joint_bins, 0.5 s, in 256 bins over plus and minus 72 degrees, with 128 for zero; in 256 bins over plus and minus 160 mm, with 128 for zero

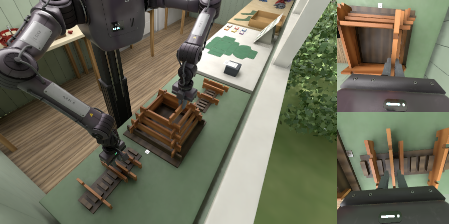R joints 77 49 -124 86 -46 -6 -67, 433 -313 80, 0 0 -100, 24 -97 -1, 22. L joints 92 21 -111 90 -70 1 82, 481 68 245, 0 0 -100, 98 22 0, 9. Torso joints 930. Base. Camera 854 -426 850, -47 50 -73, 69 72 5

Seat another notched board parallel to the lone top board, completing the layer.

128 128 128 128 128 128 128 52 127 128 128 127 128 128 130 1 128 128 128 128
